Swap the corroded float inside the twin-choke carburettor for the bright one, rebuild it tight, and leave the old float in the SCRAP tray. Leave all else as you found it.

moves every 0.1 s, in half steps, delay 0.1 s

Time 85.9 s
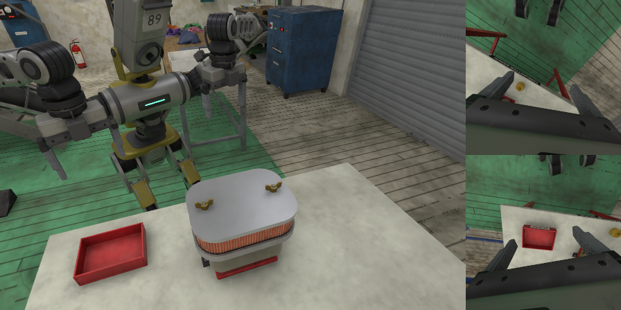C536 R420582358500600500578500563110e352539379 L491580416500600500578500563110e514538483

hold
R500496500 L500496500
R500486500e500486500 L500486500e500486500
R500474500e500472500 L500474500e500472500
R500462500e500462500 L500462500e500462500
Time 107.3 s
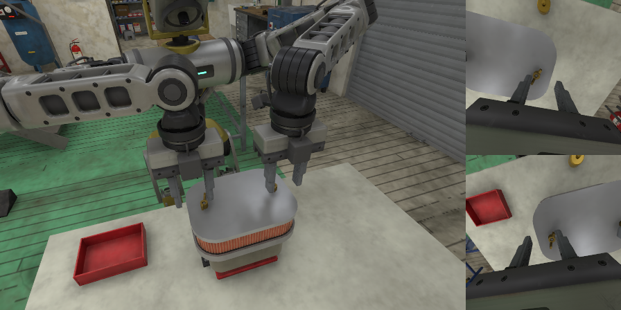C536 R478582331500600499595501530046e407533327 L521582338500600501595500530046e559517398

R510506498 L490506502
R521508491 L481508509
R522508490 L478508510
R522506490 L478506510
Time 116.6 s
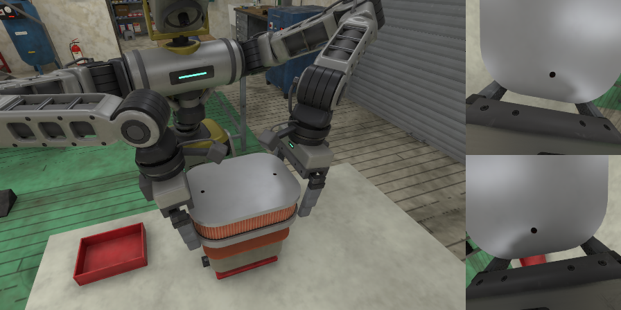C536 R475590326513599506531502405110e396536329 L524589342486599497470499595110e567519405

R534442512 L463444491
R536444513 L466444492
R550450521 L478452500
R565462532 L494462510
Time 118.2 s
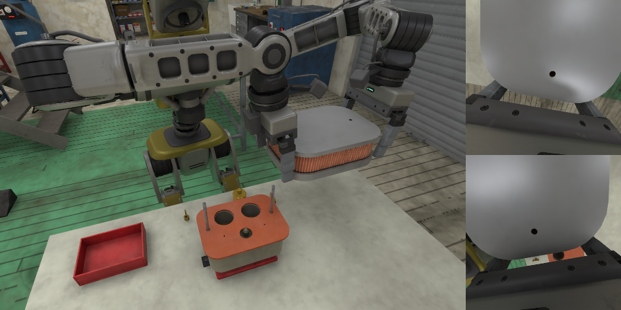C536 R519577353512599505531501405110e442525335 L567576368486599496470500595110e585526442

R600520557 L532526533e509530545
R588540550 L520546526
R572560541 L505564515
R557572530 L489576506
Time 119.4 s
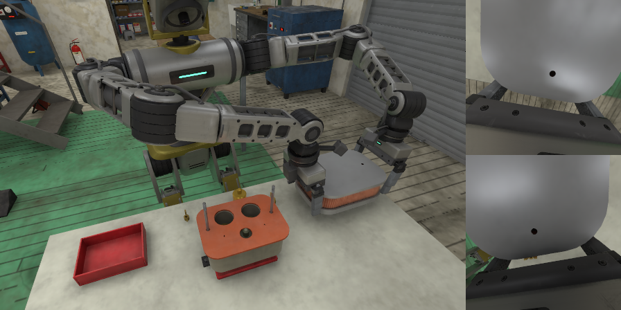C536 R541621366513599505531501405110e466548346 L589620382486599495469500595110e589545453

R532512518 L465520490e500504494
R532506518 L465514490
R532504516 L465512490
R531502515 L463510489
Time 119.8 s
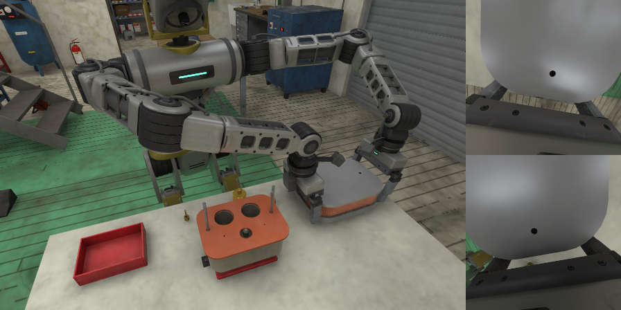C536 R541628367513599505531500405110e467552347 L590626383486599495469500595110e589547452

R531496515 L463504489
hold
hold
R515496511 L479500493
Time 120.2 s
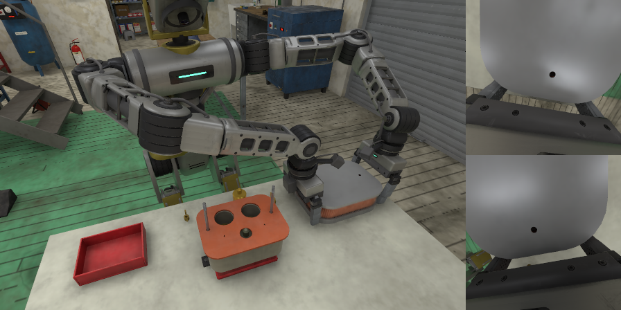C536 R542629367514599505531501405110e467553347 L590628383486599496469500595110e589547451

R498496506 L496498498
R485486500 L512488503
R473472493 L525474508
R474450489 L524450510
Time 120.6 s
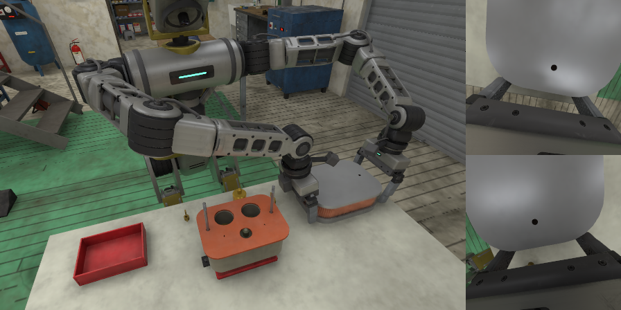C536 R539627367519598507531500405110e464552344 L592626383481598494470500595109e589547452

R482426492 L516426504499502502500
R486406496500494500500 L489414495498512499500
R489398495497488501500 L461414486499524497500
R491394496497480501500 L435430473498536495500e499472482
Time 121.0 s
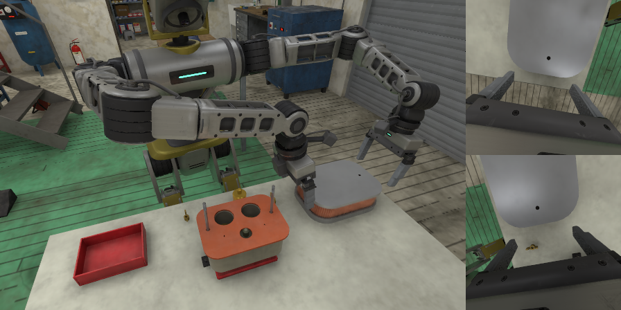C536 R535610366520598507533500406110e458543340 L592611383481598494476501597109e588545456

R493392497497474503500 L419448466498546495500e499470465
R493392497497470503500 L409454464498550495500e499474456
R486398492497468503500 L409456464496550494500e496470448
R463420476495460502500 L410456462496550494500
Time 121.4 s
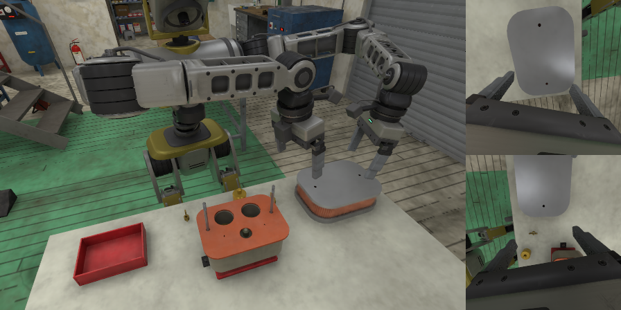C536 R534586365517598508551498414110e455532340 L574599376484599498510503599109e588540450

R439446459494452504500 L410456462496550494500
R421472445494448504500 L408456461496550494500
R413488439494446504500 L408458461496550494500
R409494438492446503500e420502469 L408462461498550495500e473462426
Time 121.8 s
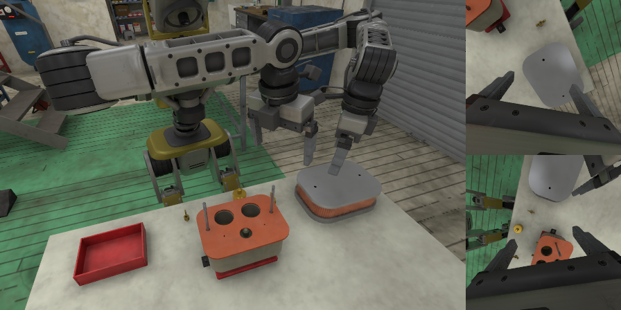C536 R520576355512599508578496438110e445528336 L554589368489599500546505588109e586533437

R409494438492448503500e419500475 L405468462498548495500e465462423
R409492438493448506500 L403476462496548494500e460470420
R409494438493446506500 L402484459496546494500e453474420
R411496439492448503500 L400488458496546494500
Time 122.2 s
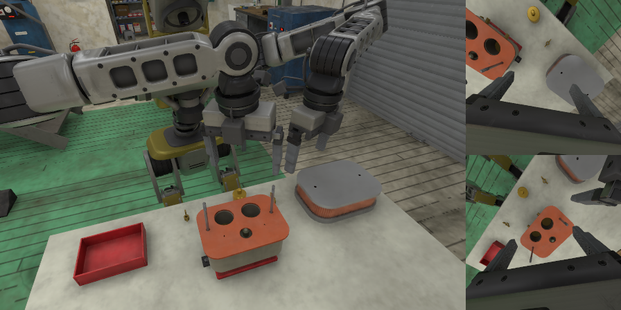C536 R500574342506600507596496474110e427528330 L534583359495600502576503565109e579525420

R409498438492450503500 L400492460496546494500
R408500440494458504500 L404500460497544497500
R410504441497464503500 L411508458497538497500
R409508442497468503500 L422522459499524497500e438506437
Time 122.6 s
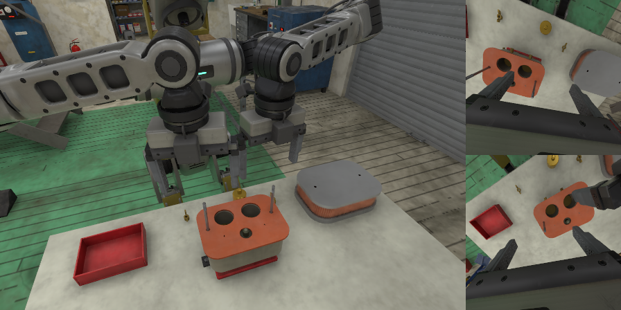C536 R480574329502600503600497508110e410532328 L512582350499600501593500537109e566522402

R411508443495470502500 L435532460498508499500e444508448
R428506455497476503500 L449534466
R450506468497482503500 L463530474
R475504483 L480520485
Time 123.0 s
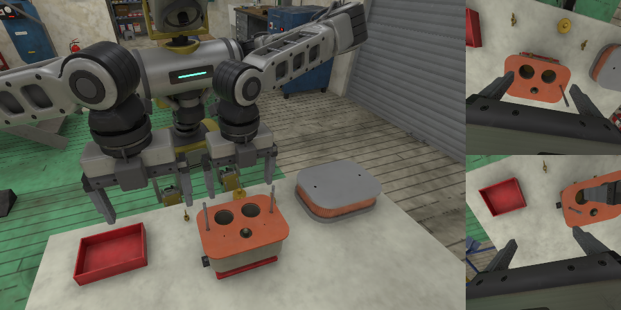C536 R462576318501600501596499528110e394536329 L499588342500600500595500530109e554524390

hold
hold
hold
hold
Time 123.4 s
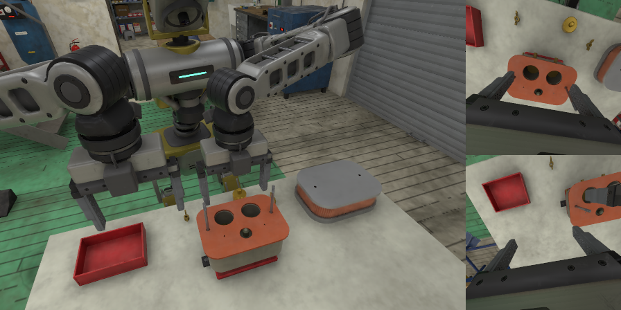C536 R460576316500600500595500530110e391537330 L498590341500600500595500530109e551525388

hold
L502510496500500500460
L502520494500500500460
L501524492502502501460
L501524492500502500464
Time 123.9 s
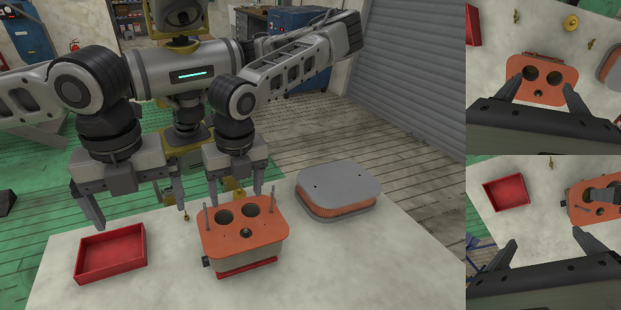C536 R460576316500600500595500530110e391537330 L498593340500600500595500530069e551527388

L502526494
L502528496500500500500
L501528498
L501526498
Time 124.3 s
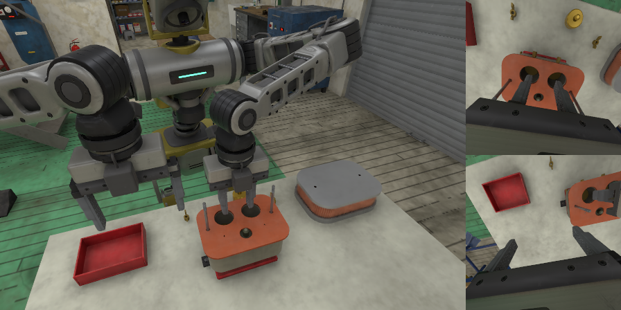C536 R460576316500600500595500530110e391537330 L498599339500600500596500530043e551530386

L500520500
L500514500
L500508500
hold
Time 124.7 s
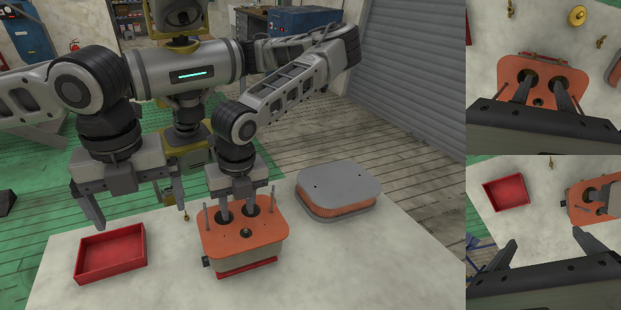C536 R460576316500600500595500530110e391537330 L498603339500600500596500530043e551532385

hold
hold
R500500500500498500460 L500500500500500500460
R500500500500498500460 L500500500500500500460
R500500500500500500460 L500500500500500500468
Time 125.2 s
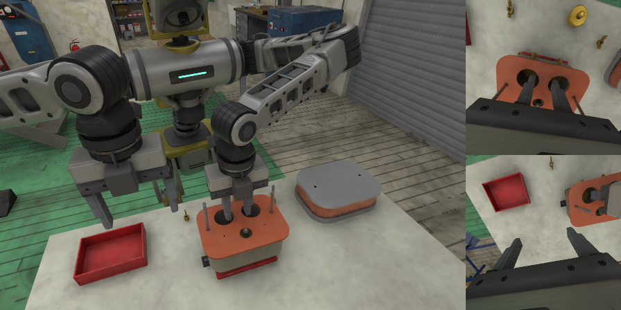C536 R460576316500600500595500531074e391537330 L498603339500600500596500530022e551532385

R500500500500500500470
hold
hold
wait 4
L500494500
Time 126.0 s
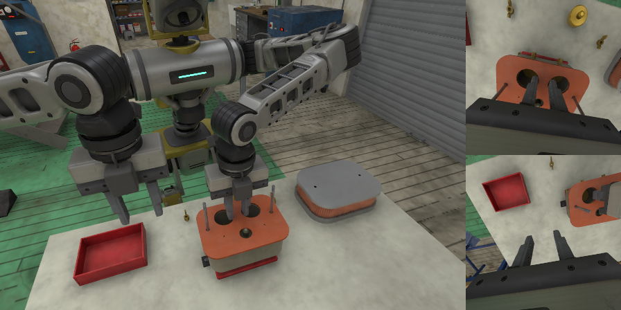C536 R460576316500600500595500531040e391537330 L498603339500600500596500530022e551532385

L500486500
L500472500
L500456500
L500446500
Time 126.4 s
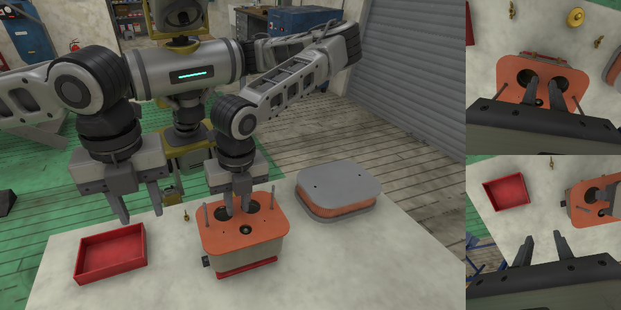C536 R460576316500600500595500531040e391537330 L498598339500600500596500530022e551531386

L500444500e496470509
L500444500e495466511
L500446500
R514500504 L504448502
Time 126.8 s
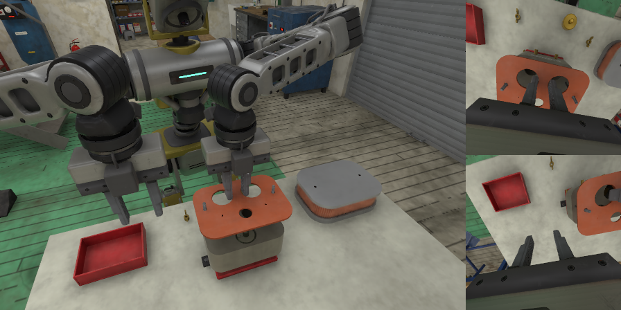C536 R460576316500600500595500531040e391537330 L498586339500600500596500530022e550525388

R539500510 L513450505
R568500518e559484488 L538462514
R590502523 L572484526
R600502525 L596498534
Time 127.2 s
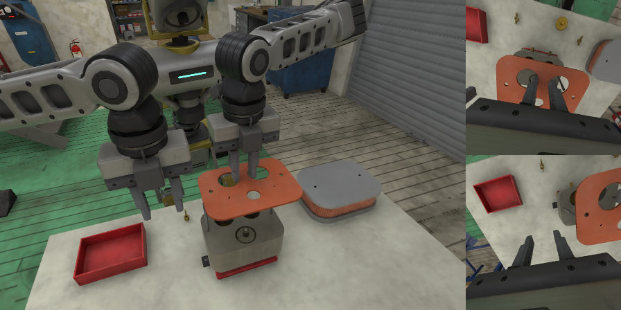C536 R471576319500600500595500531040e398535328 L504577341500600500596500530022e553521391

R604502526 L606502538
R600508525 L605502540e568508570
R594518524 L603502539e561508571
R574538520 L603502539e553512570
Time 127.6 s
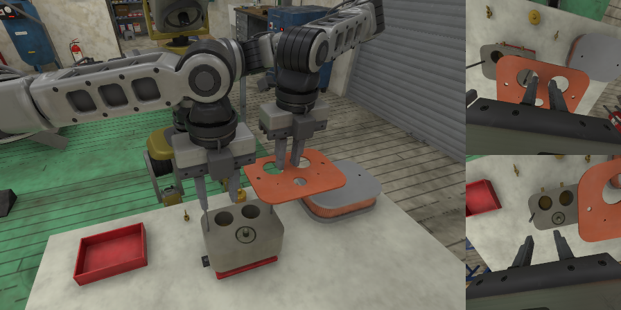C536 R493577324500600500595500531040e419533327 L526578349500600500596500530022e569522405

R545562512 L601502538e547516570
R520578504 L586500532500498500500e537516561
R506578500 L563500524e524512545
R500568500 L538500514
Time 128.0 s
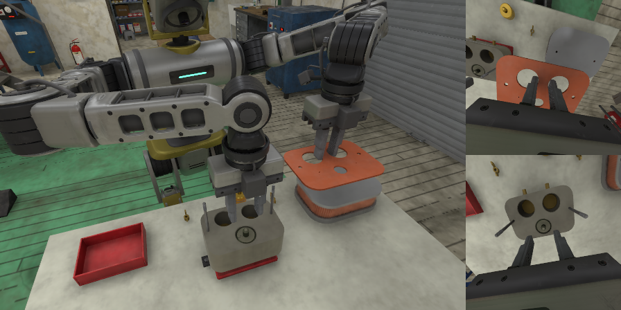C536 R502591327500600500595500531040e430538328 L546578357499600500595501530022e579526420

R498548499 L516500504
R500532500
R500524500
R499518502
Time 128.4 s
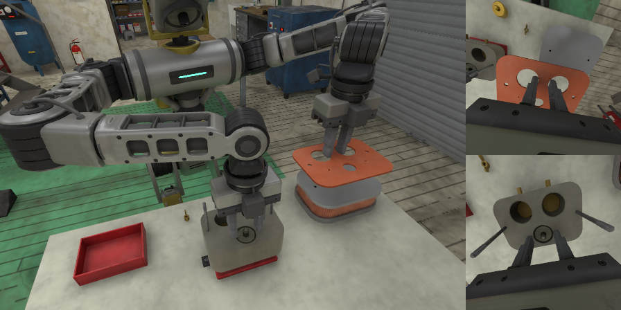C536 R502601327500600500595500531040e430544327 L550578358500600500595500530022e581527423

hold
R500502500
hold
hold
R500500500500500500460
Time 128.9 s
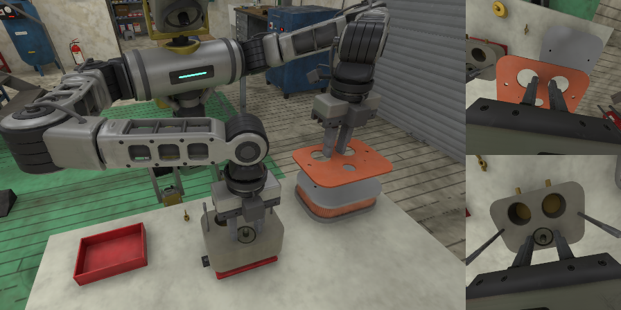C536 R502603327500600500595500531040e430545327 L550578358500600500595500530022e581527423

hold
hold
hold
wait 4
R500490500
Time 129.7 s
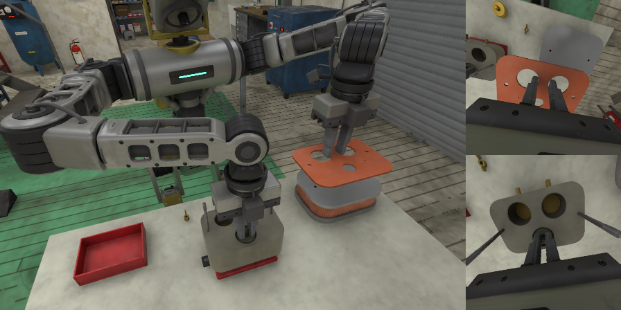C536 R502603327500600500595500531010e430545327 L550578358500600500595500530022e581527423

R500474500
R500462500
R500460500
R493456495
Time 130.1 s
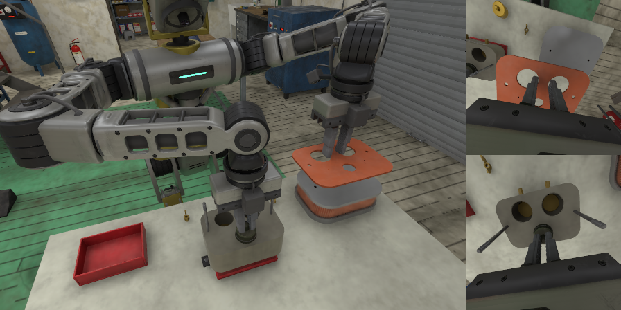C536 R502597327500600500595500531010e430543327 L550578358500600500595500530022e581527423

R480450490
R457460478
R427484461
R405502458
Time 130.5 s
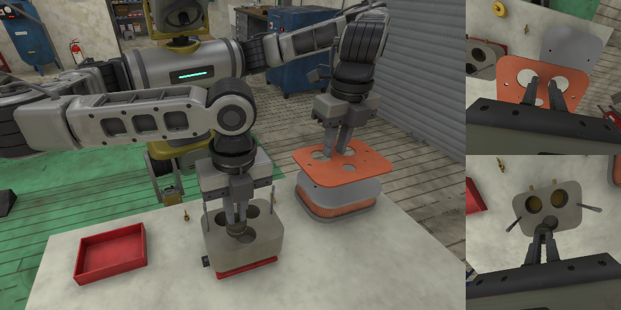C536 R495588323500600500595500531010e425539327 L550578358500600500595500530022e581527423

R395504471e402498500
R394502494
R395504517
R395508528
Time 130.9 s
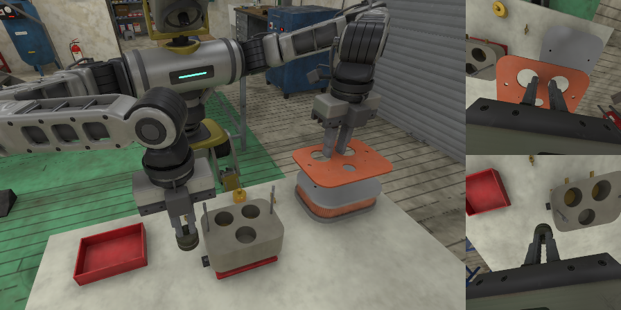C536 R473589319501600500595499531010e404539327 L550578358500600500595500530022e581527423

R396512530501502503500
R396518530
R398522531
R398522531
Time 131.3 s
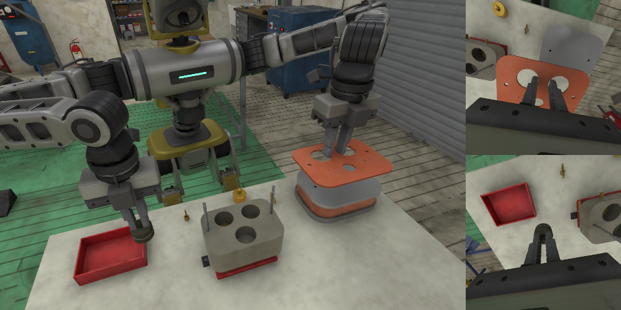C536 R450592325500600500595500530010e381542333 L550578358500600500595500530022e581527423

R398522531
R410530527
R435544520
R463552511
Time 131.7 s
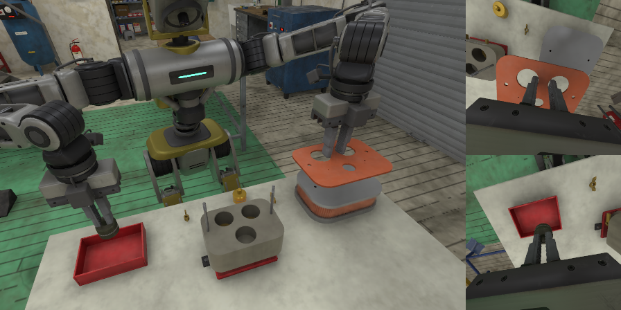C536 R430598332500600500595500530010e361547347 L550578358500600500595500530022e581527423

R483554504
R496542500
R500520500
hold
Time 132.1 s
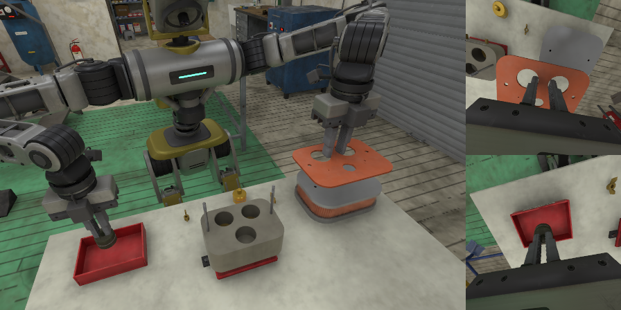C536 R426608333499600500595500530010e357550352 L550578358500600500595500530022e581527423

hold
R500518500
R500536500
R500542500
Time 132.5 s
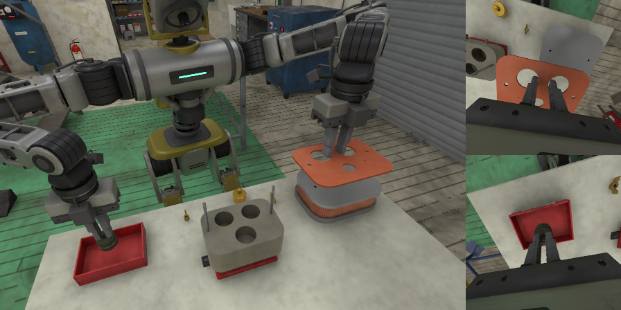C536 R426611333499600500595500530010e357551352 L550578358500600500595500530022e581527423

R500538500
R500528500
R500518500
R500514500
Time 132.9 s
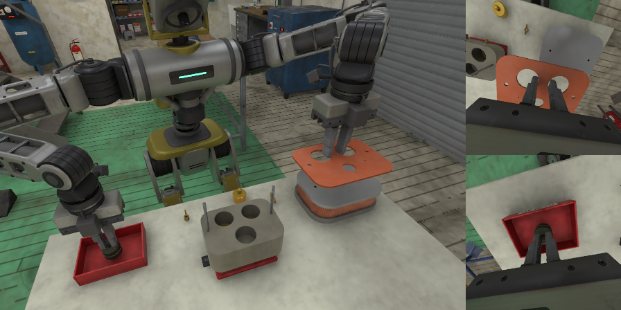C536 R426618333500600500595500530010e358552351 L550578358500600500595500530022e581527423

R500512500
R500508500
hold
hold
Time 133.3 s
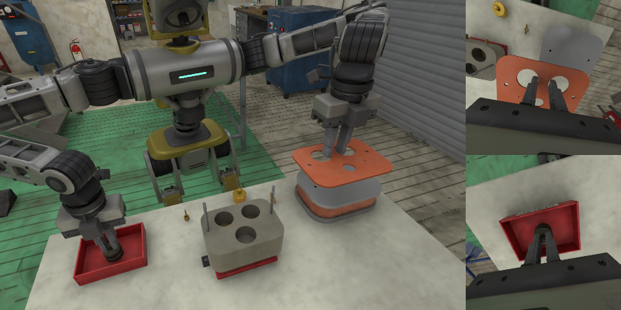C536 R426621333500600500595500530010e358553351 L550578358500600500595500530022e581527423

R500500500500500500530
hold
hold
hold
hold
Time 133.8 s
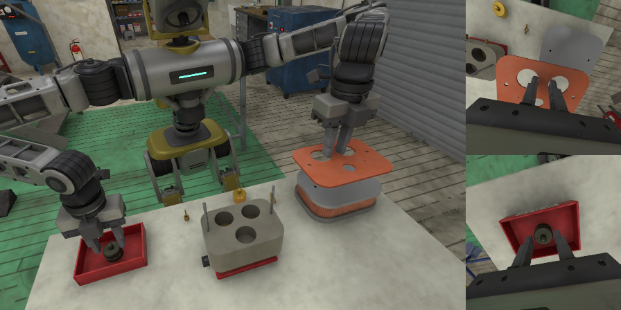C536 R427621333500600500595500530040e358553351 L550578358500600500595500530022e581527423

R500498500
R500494500
R500468500
R505440504
R528432516e513478484 Le500500500
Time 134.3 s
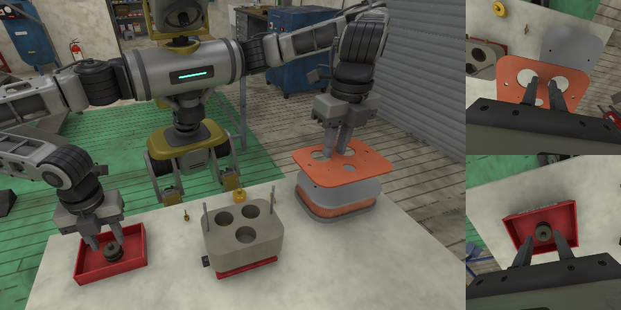C536 R427616333500600500595500530040e358552351 L550578358500600500595500530022e581527423

R554442531
R577468543
R590494553
R596506556
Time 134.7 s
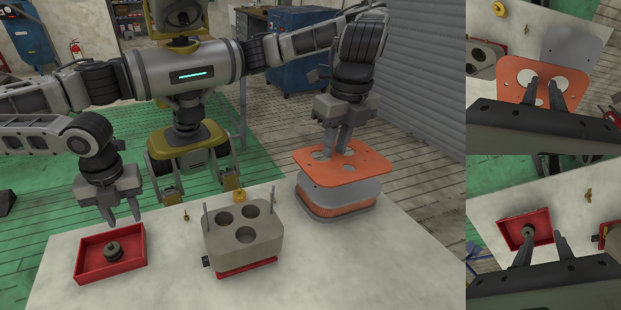C536 R440606340499600500595501530040e365549344 L550578358500600500595500530022e581527423

R596506556501500498500e609494437
R596504556e616494447
R596504556e626496458
R596504556e628500469
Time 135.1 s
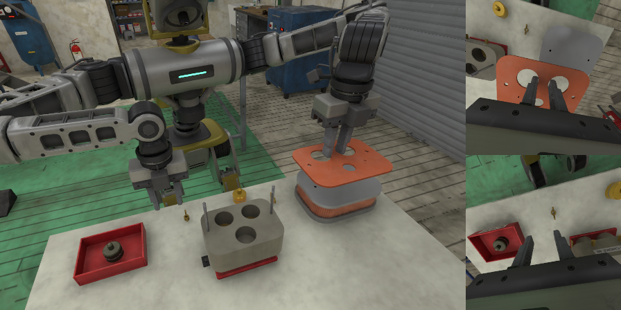C536 R460607352500600500595500530040e389547329 L550578358500600500595500530022e581526423

R596504556e626500484
R596506556
R594502555
R594502555
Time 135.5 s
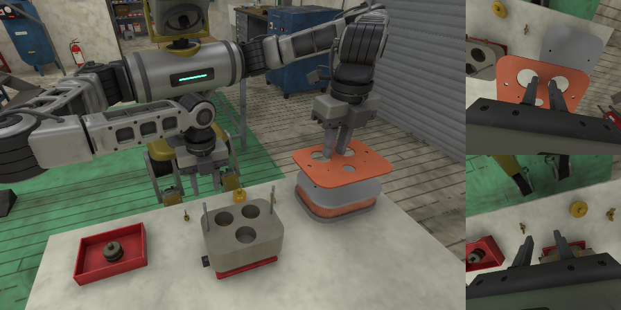C536 R481608364500600500595500530040e418548325 L550578358500600500595500530022e581528423

R590508553
R568518539
R540526523
R516520509
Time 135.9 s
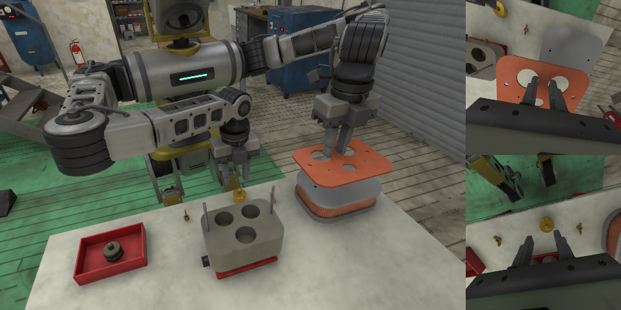C536 R498611374499600500595501530040e440549330 L550578358500600500595500530022e581527423

R506508502
hold
hold
R498516499
